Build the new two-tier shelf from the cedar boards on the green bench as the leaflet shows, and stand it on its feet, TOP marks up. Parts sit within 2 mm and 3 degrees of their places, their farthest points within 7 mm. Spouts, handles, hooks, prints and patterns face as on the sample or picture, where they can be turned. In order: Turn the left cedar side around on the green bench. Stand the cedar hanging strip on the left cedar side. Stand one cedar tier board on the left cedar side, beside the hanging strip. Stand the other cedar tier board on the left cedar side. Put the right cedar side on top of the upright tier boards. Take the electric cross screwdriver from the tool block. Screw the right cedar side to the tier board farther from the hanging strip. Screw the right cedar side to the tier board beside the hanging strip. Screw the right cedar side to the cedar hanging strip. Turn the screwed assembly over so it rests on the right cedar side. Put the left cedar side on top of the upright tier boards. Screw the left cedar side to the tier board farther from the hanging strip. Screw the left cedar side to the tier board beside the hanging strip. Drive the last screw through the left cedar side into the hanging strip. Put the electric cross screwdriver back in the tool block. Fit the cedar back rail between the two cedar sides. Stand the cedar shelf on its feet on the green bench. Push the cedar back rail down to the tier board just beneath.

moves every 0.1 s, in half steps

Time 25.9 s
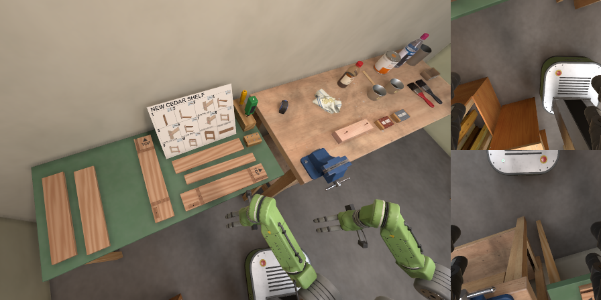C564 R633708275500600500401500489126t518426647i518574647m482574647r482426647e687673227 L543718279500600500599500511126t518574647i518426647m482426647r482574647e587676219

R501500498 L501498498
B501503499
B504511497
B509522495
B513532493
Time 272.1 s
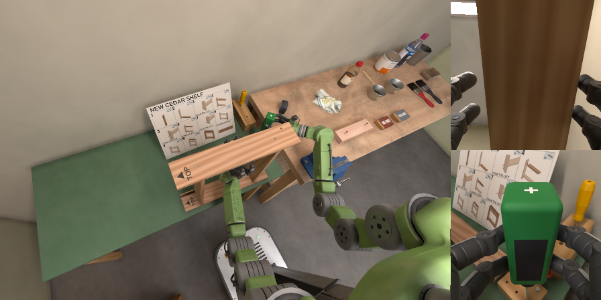C564 R575710392414533539541500591034t518479644i518529647m482528646r482477644e627702292 L527658325500400500459500591100t519558647i518442647m482442646r482558647e535709249

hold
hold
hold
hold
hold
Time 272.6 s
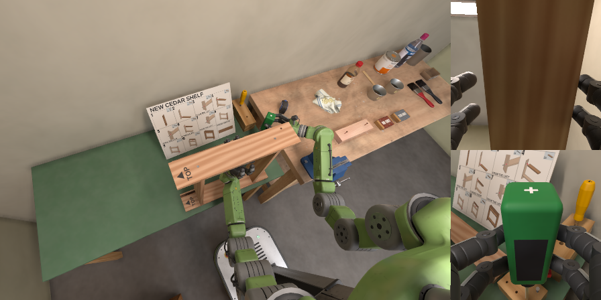C564 R575710392414533539541500591034t518479644i518529647m482528646r482477644e627702292 L527658325500400500459500591100t519558647i518442647m482442646r482558647e535709249

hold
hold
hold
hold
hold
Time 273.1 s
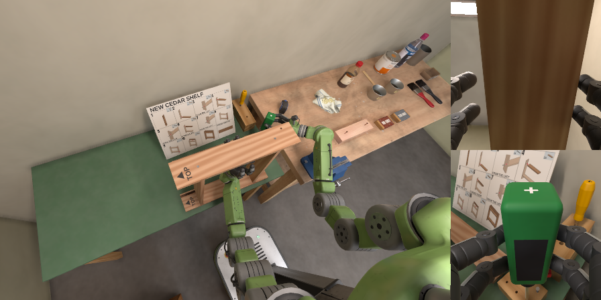C564 R575710392414533539541500591034t518479644i518529647m482528646r482477644e627702292 L527658325500400500459500591100t519558647i518442647m482442646r482558647e535709249

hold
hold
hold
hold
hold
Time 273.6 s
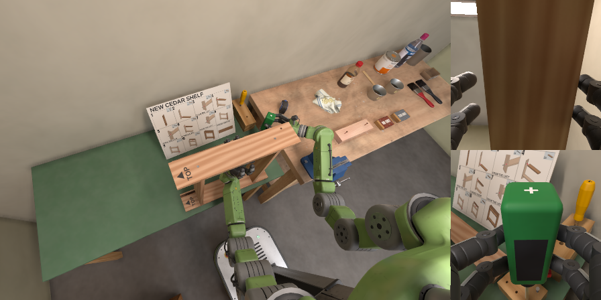C564 R575710392414533539541500591034t518479644i518529647m482528646r482477644e627702292 L527658325500400500459500591100t519558647i518442647m482442646r482558647e535709249

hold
Ri499442461m499443462r499551464
hold
hold
hold
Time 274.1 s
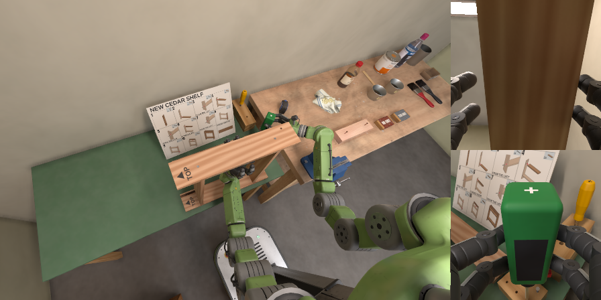C564 R575710392414533539541500591034t518479644i518529647m482528646r482478644e627702292 L527658325500400500459500591100t519558647i518442647m482442646r482558647e535709249

hold
hold
hold
hold
hold
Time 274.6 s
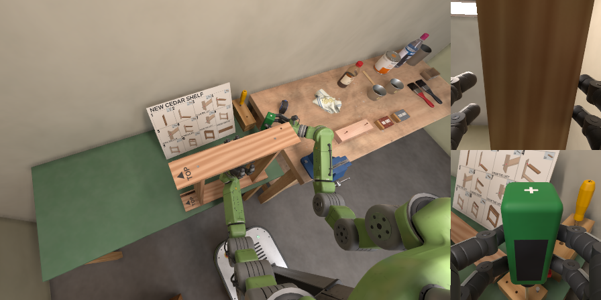C564 R575710392414533539541500591034t518479644i518529647m482528646r482478644e627702292 L527658325500400500459500591100t519558647i518442647m482442646r482558647e535709249

hold
hold
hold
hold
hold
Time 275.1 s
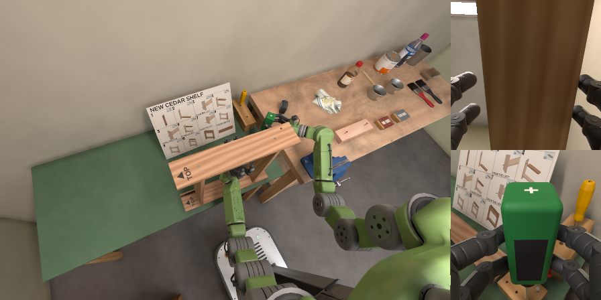C564 R575710392414533539541500591034t518479644i518529647m482528646r482478644e627702292 L527658325500400500459500591100t519558647i518442647m482442646r482558647e535709249

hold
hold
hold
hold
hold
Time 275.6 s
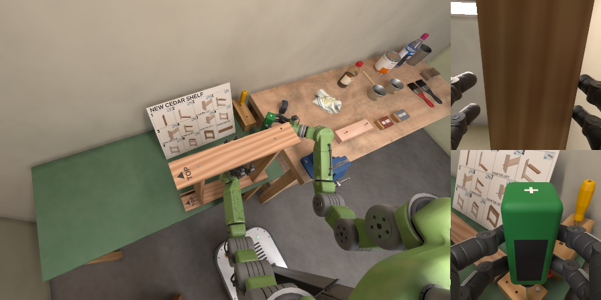C564 R575710392414533539541500591034t518479644i518529647m482528646r482478644e627702292 L527658325500400500459500591100t519558647i518442647m482442646r482558647e535709249

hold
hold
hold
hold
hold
